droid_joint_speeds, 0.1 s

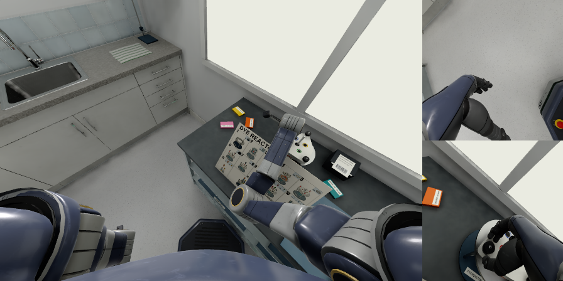R joints -33 34 59 91 -38 -71 12, 535 -326 984, 0 0 -100, 74 -68 0, 35, tips 15 22 124, 24 72 126, 6 72 125, -10 41 64, -22 39 59. L joints 96 17 0 22 -7 -34 -33, 29 468 594, -38 -44 -81, -38 -72 57, 96, tips 15 12 123, 21 -106 124, 4 -106 125, -13 -107 122, -28 -104 102. Torso joints 721. Base. Camera 104 4 1571, 57 2 -82, 4 -100 0

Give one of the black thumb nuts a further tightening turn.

[0.20, 0.10, -0.13, 0.32, 0.44, -0.32, -0.91, 0.63, 0.000, 0.000, 0.000, 0.000, 0.000, 0.000, 0.000, 0.000, 0.000, 0.000, -0.006, 0.012, 0.000, 0.000, 0.000, 0.00, 0.00, 0.00, 0.00, 0.00, 0.00, 0.00, 0.00, 0.000, 0.000, 0.000, 0.000, 0.000, 0.000, 0.000, 0.000, 0.000, 0.000, 0.000, 0.000, 0.000, 0.000, 0.000, 0.000, 0.000, 0.000, 0.00]
